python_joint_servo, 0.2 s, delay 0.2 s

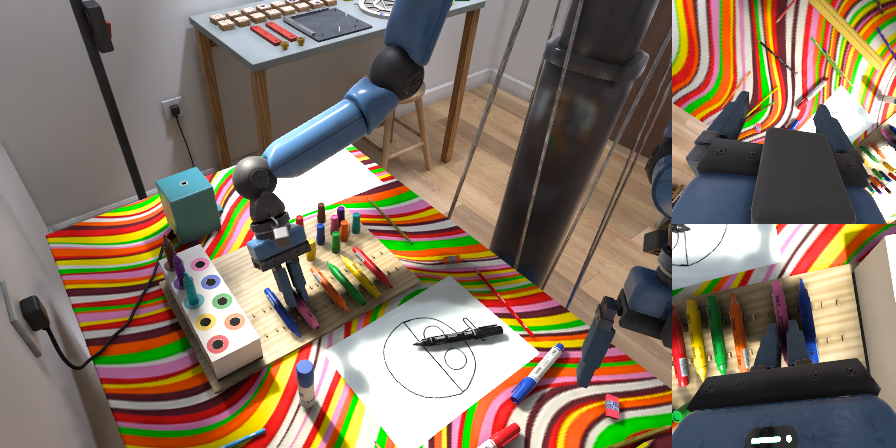R joints 15 13 64 34 -78 85, 521 -208 26, 16 52 -84, 96 -29 0, 14. L joints 7 6 119 -3 -105 7, 508 281 249, 34 9 -94, 26 -97 0, 94. Torso joints 751. Base. Camera 905 205 711, -57 -47 -67, -64 77 0
right.servo_j([0.260, 0.227, 1.120, 0.587, -1.362, 1.475])
right.gripper.move(0.014)
left.servo_j([0.129, 0.100, 2.077, -0.047, -1.824, 0.115])
left.gripper.move(0.094)
torso.move(0.751)
base.move(0.000, 0.000, 0.000)

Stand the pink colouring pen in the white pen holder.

right.servo_j([0.212, 0.204, 1.306, 0.439, -1.466, 1.559])
right.gripper.move(0.001)
left.servo_j([0.129, 0.101, 2.075, -0.047, -1.824, 0.115])
